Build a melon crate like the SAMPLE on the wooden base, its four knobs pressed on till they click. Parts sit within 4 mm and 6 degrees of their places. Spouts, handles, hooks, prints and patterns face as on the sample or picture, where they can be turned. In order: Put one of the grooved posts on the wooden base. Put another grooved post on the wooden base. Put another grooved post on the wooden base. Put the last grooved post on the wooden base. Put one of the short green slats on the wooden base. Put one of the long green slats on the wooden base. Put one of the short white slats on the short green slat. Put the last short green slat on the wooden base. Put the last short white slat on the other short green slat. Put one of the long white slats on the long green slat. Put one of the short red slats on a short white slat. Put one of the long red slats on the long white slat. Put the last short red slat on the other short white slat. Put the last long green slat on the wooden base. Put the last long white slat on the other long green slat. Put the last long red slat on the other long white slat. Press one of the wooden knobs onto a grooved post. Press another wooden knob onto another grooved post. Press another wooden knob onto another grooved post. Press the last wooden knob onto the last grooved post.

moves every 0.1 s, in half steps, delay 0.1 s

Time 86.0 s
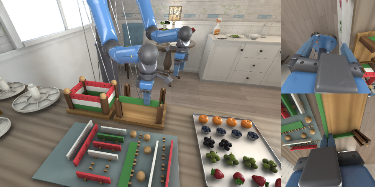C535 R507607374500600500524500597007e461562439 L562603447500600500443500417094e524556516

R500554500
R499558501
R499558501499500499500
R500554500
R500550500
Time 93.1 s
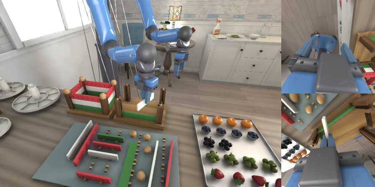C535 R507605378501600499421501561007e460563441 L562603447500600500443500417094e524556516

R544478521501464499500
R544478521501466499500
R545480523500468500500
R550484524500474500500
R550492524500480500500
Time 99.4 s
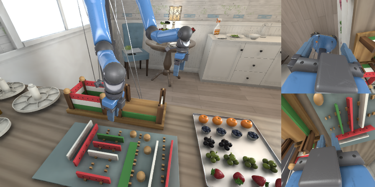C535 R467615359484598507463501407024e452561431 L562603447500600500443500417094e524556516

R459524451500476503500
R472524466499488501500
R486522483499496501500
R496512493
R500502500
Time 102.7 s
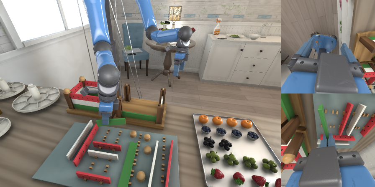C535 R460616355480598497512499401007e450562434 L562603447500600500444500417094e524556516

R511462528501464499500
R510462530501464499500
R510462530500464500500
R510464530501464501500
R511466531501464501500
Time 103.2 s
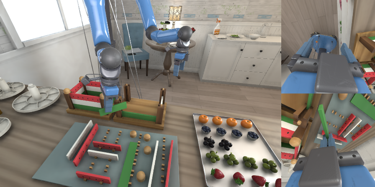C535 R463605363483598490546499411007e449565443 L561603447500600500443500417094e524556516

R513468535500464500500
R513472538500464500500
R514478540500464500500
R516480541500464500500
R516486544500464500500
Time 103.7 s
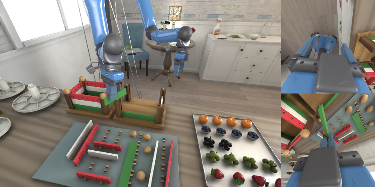C535 R467597373487598484574499433007e447568452 L561603447500600500443500417094e524556516

R517492545501464499500
R517496545501464499500
R516500547500466500500
R517508551500468500500
R517516551500472500500
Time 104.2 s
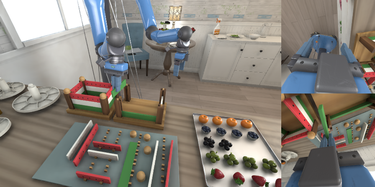C535 R471595386493598481592499462007e443569463 L562603447500600500443500417094e524556516

R513522535500484500500
R507526518501494499500
R501518507
R500506500500500500500
R500500500
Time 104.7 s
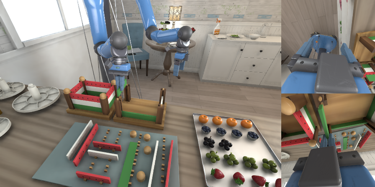C535 R474600394496598480597499475007e439570471 L561603447500600500443500417094e524556516

hold
hold
hold
R500504500
R500510500501500501500
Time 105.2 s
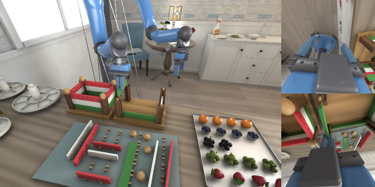C535 R474600394496598480597499475007e439570471 L561603447500600500443500417094e524556516

R499512501
R500512500
R500514500
R500514500
hold
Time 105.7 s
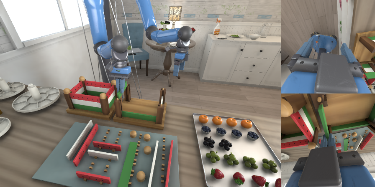C535 R474604394495598481597500475007e439570471 L561603447500600500443500417094e524556516

hold
hold
R500516500
R499534501
R499546501
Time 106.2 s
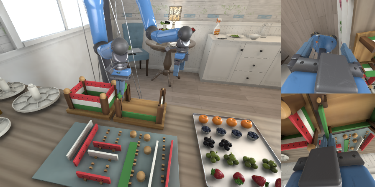C535 R474607394495598481597500475007e438570472 L562603447500600500443500417094e524556516

R500554500
R500558500
R500558500
R500554500
R500548503
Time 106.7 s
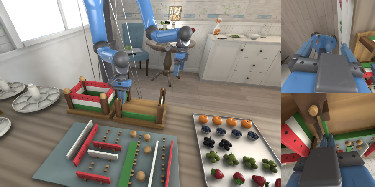C535 R474623394495598481597500475007e437570474 L561603447500600500443500417094e524556516

R500536503
R500520500499498501513
R500508500
R500502500500500500500
hold
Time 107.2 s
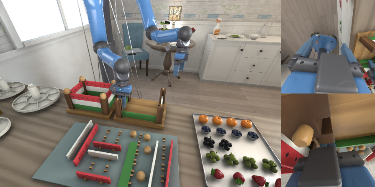C535 R474630394494598480597501476008e437570475 L561603447500600500443500417094e524556516

hold
hold
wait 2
R500480500
R500458500
R500432500
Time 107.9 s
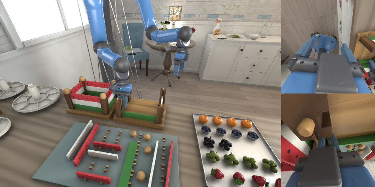C535 R474627394495598480597500476020e437570475 L561603447500600500443500417094e524556516

R500412500500500500504
R500406500
R499412499500502500500
R496434484501506499500
R493458467504512499500
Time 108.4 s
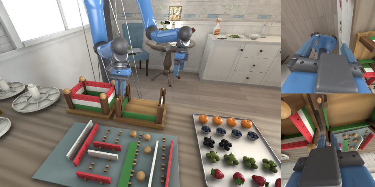C535 R474604393495598480597500474024e438570472 L561603447500600500443500417094e524556516

R489480455506522497500
R487496448507530496500
R487506448508534494500
R489510449507534493500
R489512452504534493500
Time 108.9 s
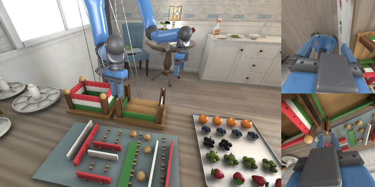C535 R471601380495599488587498451024e444569459 L562603447500600500443500417094e524556516

R490512453504534493500
R489510452506534492500
R490510451506534492500
R490512451503536492500
R490512451503534492500
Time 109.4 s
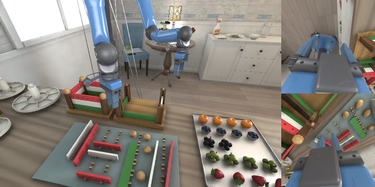C535 R468604367500600494566496425024e447566446 L561603447500600500443500417094e524556516

R490512451503534492500
R490510451501534490500
R490510451500534492500
R490510451500534492500
R491512449499534490500
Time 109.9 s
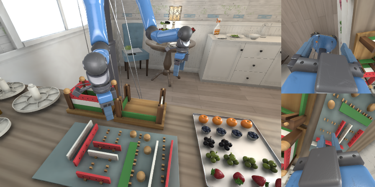C535 R466608352507600495537493407024e447562434 L561603447500600500443500417094e524556516

R491512449499534490500
R489510449499534490500
R489510449497534492500
R490514451497534492500
R490520451496534490500
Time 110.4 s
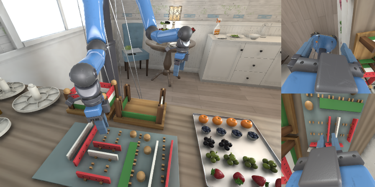C535 R463611338514599491504490401024e446557424 L561603447500600500443500417094e524556516

R491530452496530493500
R490538456497524494500
R494538472497514497500
R499532487499506499500
R501518499
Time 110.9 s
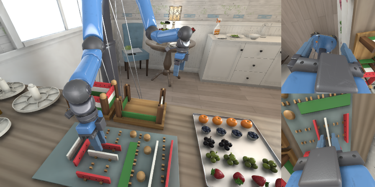C535 R461621327517598486481489402024e444552415 L561603447500600500443500417094e524556516

hold
hold
hold
R499514501
R497530500497500500500
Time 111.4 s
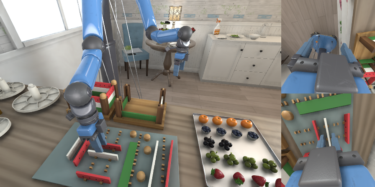C535 R461622327517597485481489403024e445551414 L561603447500600500443500417094e524556516

R497542500
R499546501
R499536501
R499522501
R500510500
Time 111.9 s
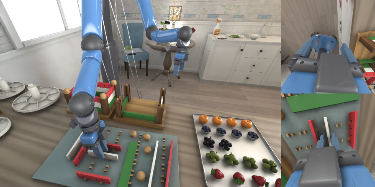C535 R461633327517597484481488403024e445549412 L561603447500600500443500417094e524556516

hold
hold
R500498500500500500476
hold
hold
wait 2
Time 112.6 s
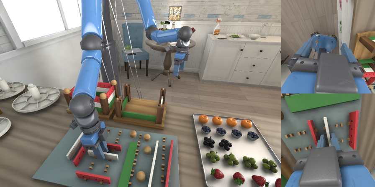C535 R461634327517597484481487403016e445549411 L561603447500600500443500417094e524556516

hold
hold
hold
R500480503
R500458506500502500500
R504442521501512499500
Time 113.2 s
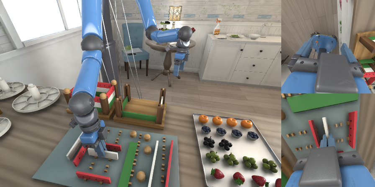C535 R461629327517597484480487403007e444551414 L561603447500600500443500417094e524556516

R509436537501524499500
R510442544503532500500
R509454545503536500500
R509462545504536499500
R510466547504536499500
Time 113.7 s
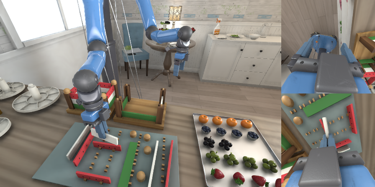C535 R463616338513597481456489411007e445559427 L562603447500600500443500417094e524556516

R510466547503538497500
R510466547503538497500
R509466548501538499500
R509466548501536499500
R511468548503536497500
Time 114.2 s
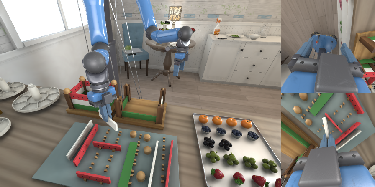C535 R465605352507598479424492435007e446565441 L561603447500600500443500417094e524556516

R511470548503536497500
R510474552503536497500
R510478555503536497500
R510482555501536499500
R511486554501538499500
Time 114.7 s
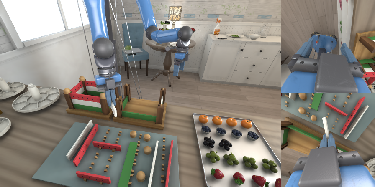C535 R468599365503598479408494462007e445567449 L561603447500600500443500417094e524556516

R511490557501538496500
R513494558501536496500
R513498558500536497500
R511500559501536499500
R511500559500536497500
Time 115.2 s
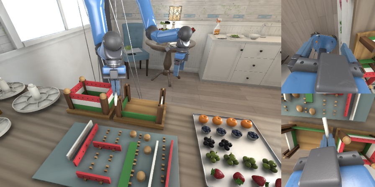C535 R471597381498598480400497497007e444569460 L561603447500600500443500417094e524556516

R513500561500536497500
R514504565500530497500
R513506564500520497500
R510512544501510499500
R504516521
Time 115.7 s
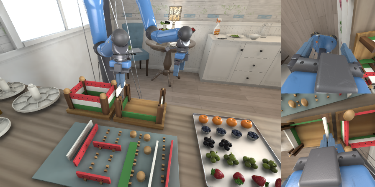C535 R475598398495598480403499523007e438570472 L562603447500600500443500417094e524556516

R501510507
hold
hold
hold
R501506501499502499500
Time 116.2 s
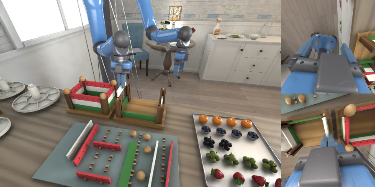C535 R475600400494598481403499524007e437570474 L562603447500600500443500417094e524556516

R503512500
R503514500
R501512499
R500512500
R500512500
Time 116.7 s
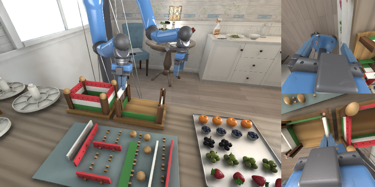C535 R476603400495598481403500525007e436570475 L561603447500600500443500417094e524556516

R500508500
hold
hold
R500514500
R500530500
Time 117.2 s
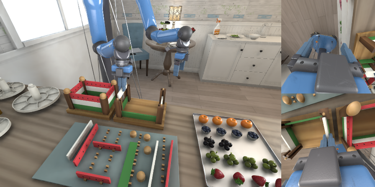C535 R476605400495598480403500525007e436569475 L561603447500600500443500417094e524556516

R499542501
R499548501
R500548500
R500544500
R500530500
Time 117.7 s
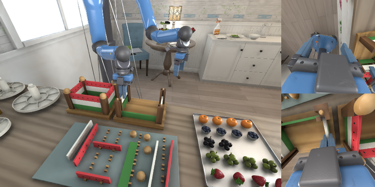C535 R476618400495598481403500525007e435569477 L561603447500600500443500417094e524556516

R500518500500500500513
hold
hold
hold
hold
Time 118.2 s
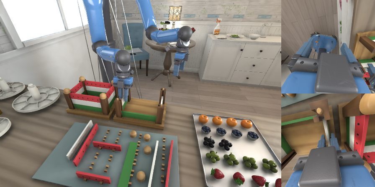C535 R476621400495598481403500525020e434569478 L561603447500600500443500417094e524556516

hold
R500482500
R500462500
R500442500
R499430499500500500504
R494436486501500499500
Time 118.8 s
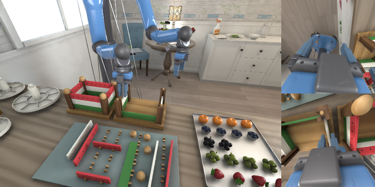C535 R476611400495598481403500525020e435569477 L561603447500600500443500417094e524556516

R486452469
R472468446506500500500
R463482426507498499500
R457496418508498497500
R452504418510498499500
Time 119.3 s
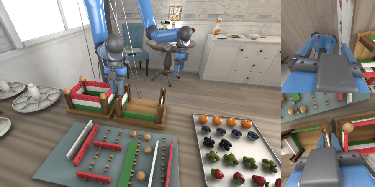C535 R469601386497599485403501524024e441570467 L562603447500600500443500417094e524556516

R443514424510498499500
R436524434507498499500
R431534445507498499500
R428542453507498499500
R425548459507498499500
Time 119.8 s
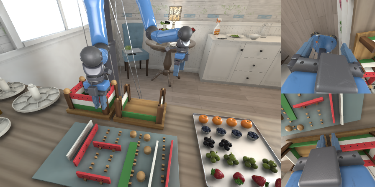C535 R452608367499600494402501522024e443567449 L562603447500600500443500417094e524556516

R426550463508498500500
R436546470506498500500
R450540476503500500500
R470532487
R486524494
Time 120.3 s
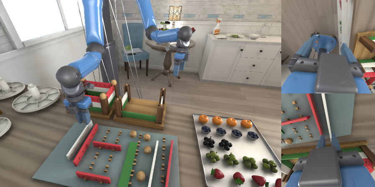C535 R435621358500600500402500521024e439564439 L561603447500600500443500417094e524556516

hold
R500502500
hold
hold
R499516501
R499532501501498499500
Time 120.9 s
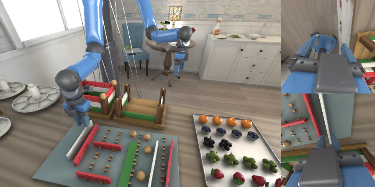C535 R434623358500600500402500521024e438564438 L562603447500600500443500417094e524556516

R499542501
R500544500
R500536500
R500524500
hold
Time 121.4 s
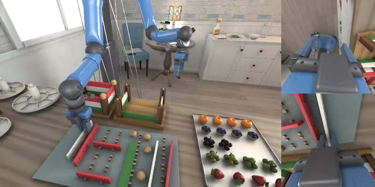C535 R434634358501600501402500520024e438564437 L561603447500600500443500417094e524556516

R500502500
hold
R499498501500500500476
hold
R500500500
hold
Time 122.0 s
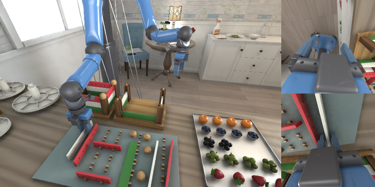C535 R434635358501600500402500520024e438564437 L561603447500600500443500417094e524556516

hold
hold
hold
hold
R500480500
R500460500
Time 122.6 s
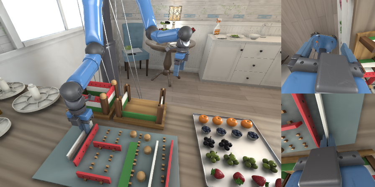C535 R434635358501600501402500520007e438564437 L561603447500600500443500417094e524556516

R506446503500502500500
R516438504500508500500
R533442507500518500500
R548454511500528500500
R552468513501534499500
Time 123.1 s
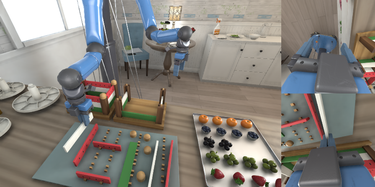C535 R437621359500600500404500527007e439565439 L561603447500600500443500417094e524556516

R551476511501534499500
R550480510500534500500
R550482510500536500500
R551484511500536500500
R551484511501534499500
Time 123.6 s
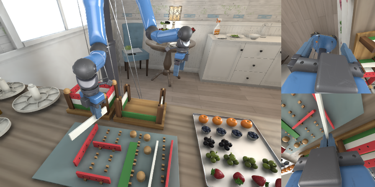C535 R452614362500600500418500557007e443565441 L561603447500600500443500417094e524556516

R551482511501534499500
R551482511500536500500
R551482511500536500500
R551482511500536500500
R551482511500536500500
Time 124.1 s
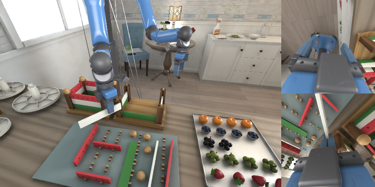C535 R466609365500600500442500581007e447565441 L562603447500600500443500417094e524556516

R550482510499536499500
R550482510499534499500
R551482511500534500500
R551482511500536500500
R551482511500536500500
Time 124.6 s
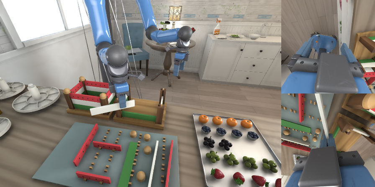C535 R480604368500600500473500596007e451564441 L561603447500600500443500417094e524556516

R551484511501534499500
R551484511501534499500
R551482511500536500500
R552484513500534500500
R558488513500528500500
